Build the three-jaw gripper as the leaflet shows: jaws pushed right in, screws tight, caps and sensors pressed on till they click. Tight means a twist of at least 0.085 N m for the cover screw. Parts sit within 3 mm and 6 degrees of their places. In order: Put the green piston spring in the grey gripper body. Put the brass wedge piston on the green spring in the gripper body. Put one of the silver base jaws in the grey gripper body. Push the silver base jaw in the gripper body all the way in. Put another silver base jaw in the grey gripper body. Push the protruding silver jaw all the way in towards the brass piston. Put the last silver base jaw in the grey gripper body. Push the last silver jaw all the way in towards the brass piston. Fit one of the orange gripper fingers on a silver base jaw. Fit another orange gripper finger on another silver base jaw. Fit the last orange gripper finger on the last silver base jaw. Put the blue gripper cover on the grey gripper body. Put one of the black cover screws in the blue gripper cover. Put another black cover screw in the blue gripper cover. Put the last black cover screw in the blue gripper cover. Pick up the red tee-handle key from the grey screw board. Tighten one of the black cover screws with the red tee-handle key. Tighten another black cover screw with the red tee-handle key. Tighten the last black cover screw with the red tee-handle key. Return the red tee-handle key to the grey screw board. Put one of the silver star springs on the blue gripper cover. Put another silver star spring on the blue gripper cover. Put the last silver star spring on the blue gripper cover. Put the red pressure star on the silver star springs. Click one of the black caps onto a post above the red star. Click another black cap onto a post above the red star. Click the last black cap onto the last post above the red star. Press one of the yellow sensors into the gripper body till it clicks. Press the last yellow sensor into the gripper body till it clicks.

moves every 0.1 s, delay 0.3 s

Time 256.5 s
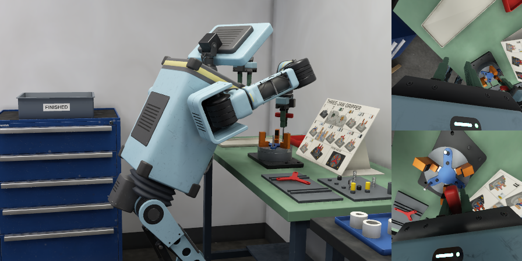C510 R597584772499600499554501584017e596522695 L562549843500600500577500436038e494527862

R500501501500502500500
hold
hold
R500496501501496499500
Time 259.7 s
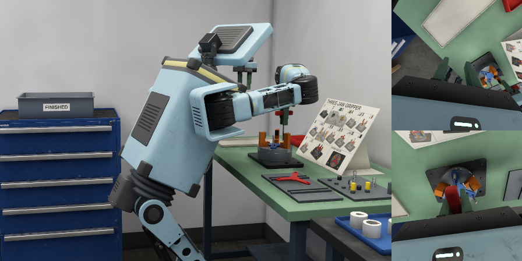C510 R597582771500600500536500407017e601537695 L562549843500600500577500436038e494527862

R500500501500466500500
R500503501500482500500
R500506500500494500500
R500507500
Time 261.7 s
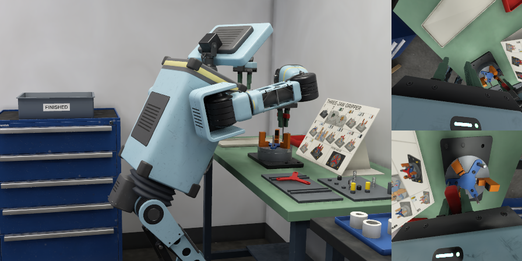C510 R596584772500600500402500481017e600534695 L562549843500600500577500436038e494527862

R500501502501559500500
R500501502501559500500
R501501502501559500500
R501501501501558500500
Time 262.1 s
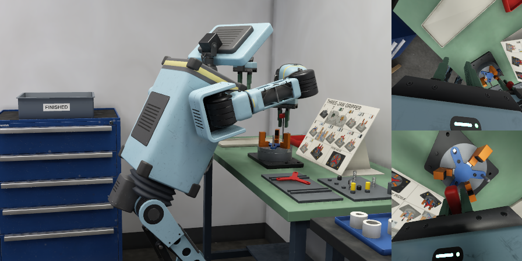C510 R596584772500600499417500556017e600531695 L562549843500600500577500436038e494527862

R501501501501559500500e496488500
R501501501501559500500
R501501501500559500500
R501501500500559500500
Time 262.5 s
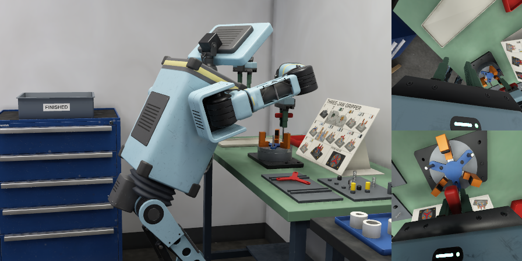C510 R597585772500600500501500600017e598526695 L562549843500600500577500436038e494527862

R501501500501555500500
R501501500501535500500
hold
R500501501500502500500
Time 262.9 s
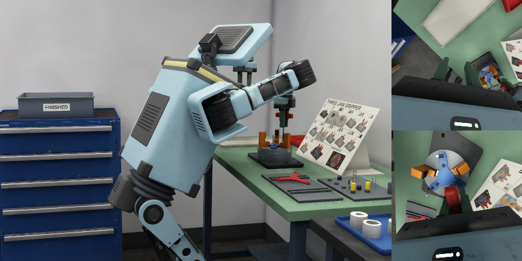C510 R597585772499600499571501571017e597523695 L562549843500600500577500436038e494527862

hold
hold
R500496501501496500500
R500492501501493500500
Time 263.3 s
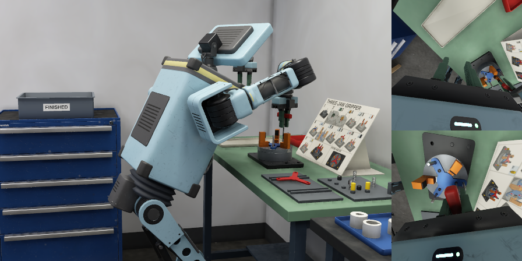C510 R597585772499600499584501554017e596522695 L562549843500600500577500436038e494527862

R500492501501489500500
R500496500500483500500
R500498500500468500500
R500499501500453499500
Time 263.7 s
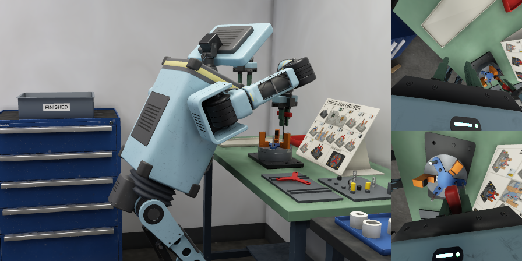C510 R597583772499600500580501560017e596521695 L562549843500600500577500436038e494527862

R500500501500447499500
R499501500500446500500
R499500500499446500500
R499500500500446500500
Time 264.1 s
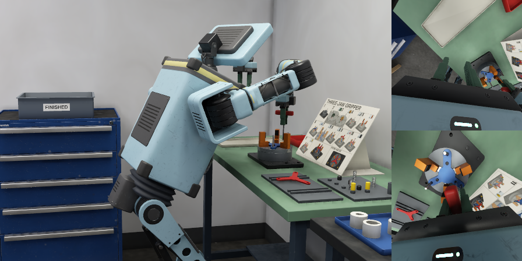C510 R597582772500600500527500596017e597525695 L562549843500600500577500436038e494527862

R499500500500445500500e502506501
R499500499500445500500
R499499499500446500500
R499500499500446500500
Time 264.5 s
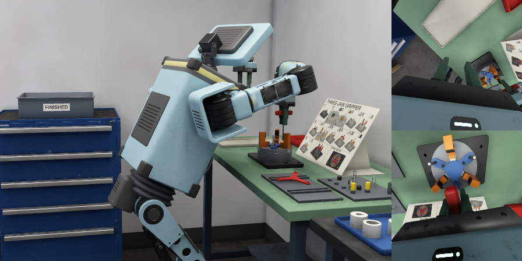C510 R597582772499600500449500586017e599528695 L562549843500600500577500436038e494527862

R499501499500445500500
R500501499500445500500
R500500499500446500500
R500500499500445500500e501503499
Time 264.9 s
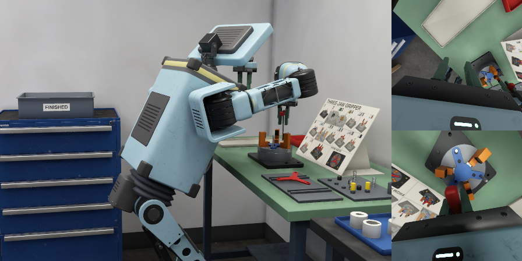C510 R596582772499600500402500521017e600532695 L562549843500600500577500436038e494527862

R500500500500445500500
R500500499500446500500
R500500499500446500500
R501500499500445500500
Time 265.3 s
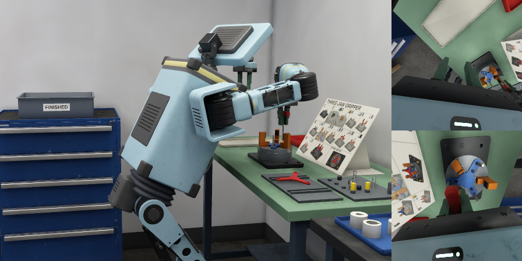C510 R596582772500600500412499452017e600534695 L562549843500600500577500436038e494527862

R501500500500445500500
R501500500500445500500
R501500500500445500500
R501500500500445500500
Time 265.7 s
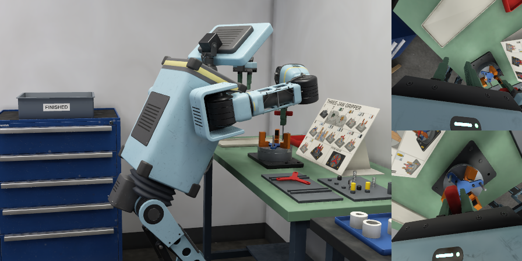C510 R596582771499600500485500401017e601537695 L562549843500600500577500436038e494527862

R501500501500446500500
R501500501499447499500
R501500500500456499500
R500500500500467500500
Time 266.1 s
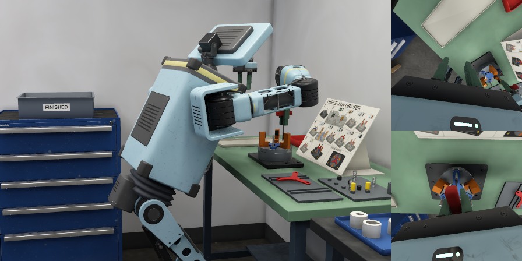C510 R597582771499600500554501416017e602539695 L562549843500600500577500436038e494527862

R500503500500481500500
R500506500
R500507500
R500506500500504500500e500498500
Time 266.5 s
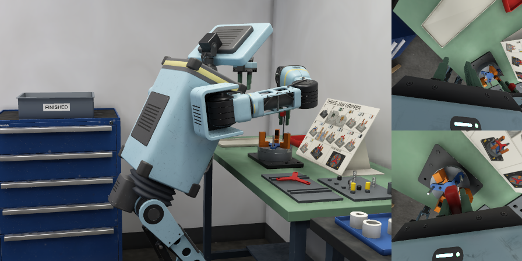C510 R597582771500600500592500462017e602541696 L562549843500600500577500436038e494527862

R500504500500525500500
R500502499500547500500
R500502499500557500500
R499502500500559500500
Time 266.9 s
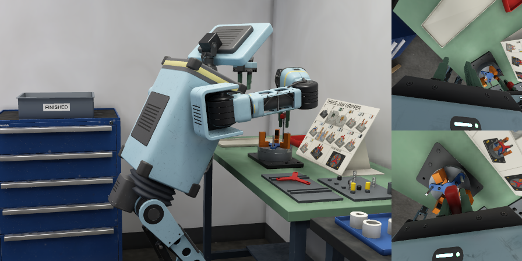C510 R597584771500600500590500456017e602541695 L562549843500600500577500436038e494527862

R499502500500559500500
R499502500500560500500
R499502500500560500500
R499502500500560500500e499493500
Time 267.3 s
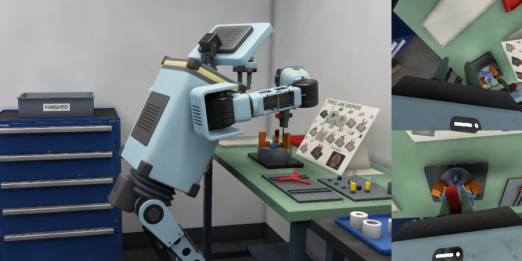C510 R597585771500600500528500404017e602540695 L562549843500600500577500436038e494527862

R499502501500559500500
R499502501500559500500
R499502501501559500500
R499502501501560500500
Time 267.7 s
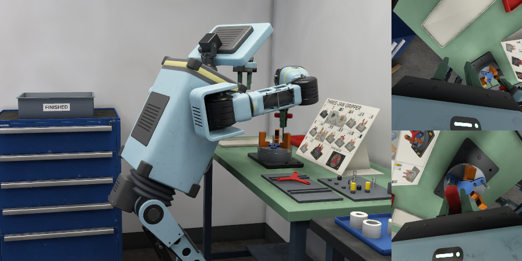C510 R596585771500600499434499425017e601537695 L562549843500600500577500436038e495527862

R500502502501560500500
R500502502500560500500
R500502502500559500500e497491501
R500502502501560500500
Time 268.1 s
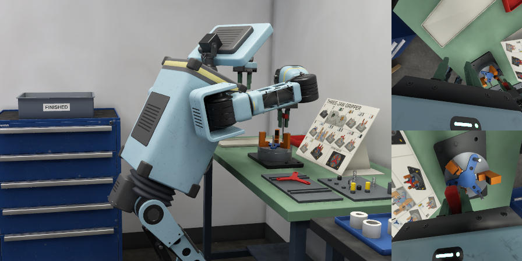C510 R596585772500600500400500492017e601535695 L562549843500600500577500436038e495527862

R500501502501560500500
R501501501501559500500
R501501501501559500500
R501501501501560500500
